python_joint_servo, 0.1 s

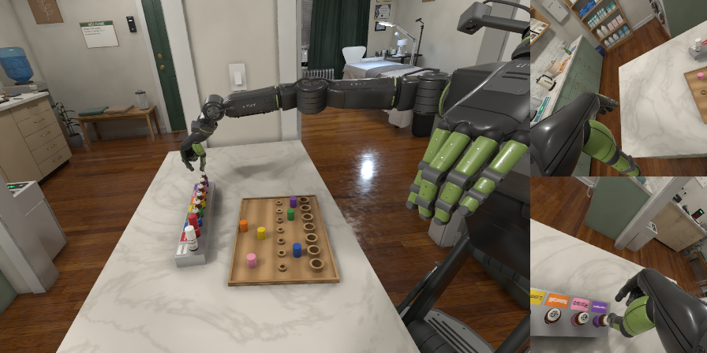R joints 91 41 -108 20 -85 53 -159, 639 -582 106, -5 5 -100, 78 -63 -7, 11, tips 15 28 124, 15 66 125, 7 44 74, -10 40 66, -21 39 59. L joints 114 41 -77 113 82 -98 71, 445 130 337, 0 0 -100, -100 0 0, 96, tips 15 12 123, 21 -106 124, 4 -106 125, -13 -107 122, -28 -104 102. Torso joints 451. Base. Camera 746 290 511, -33 -81 -48, -91 41 -6
right.servo_j([1.589, 0.715, -1.877, 0.348, -1.477, 0.933, -2.771])
right.gripper.move(0.011)
right.move_thumb(0.015, 0.028, 0.124)
right.move_index(0.015, 0.066, 0.125)
right.move_middle(0.007, 0.044, 0.074)
right.move_ring(-0.010, 0.040, 0.066)
right.move_little(-0.021, 0.039, 0.059)
left.servo_j([1.983, 0.714, -1.346, 1.976, 1.435, -1.704, 1.234])
left.gripper.move(0.096)
left.move_thumb(0.015, 0.012, 0.123)
left.move_index(0.021, -0.106, 0.124)
left.move_middle(0.004, -0.106, 0.125)
left.move_ring(-0.013, -0.107, 0.122)
left.move_little(-0.028, -0.104, 0.102)
torso.move(0.451)
base.move(0.000, 0.000, 0.000)

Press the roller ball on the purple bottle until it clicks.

right.servo_j([1.549, 0.695, -1.866, 0.307, -1.463, 0.912, -2.792])
right.gripper.move(0.012)
right.move_thumb(0.015, 0.027, 0.124)
right.move_middle(0.007, 0.044, 0.075)
right.move_ring(-0.010, 0.040, 0.065)
right.move_little(-0.022, 0.039, 0.059)
left.servo_j([1.980, 0.707, -1.349, 1.964, 1.431, -1.701, 1.228])
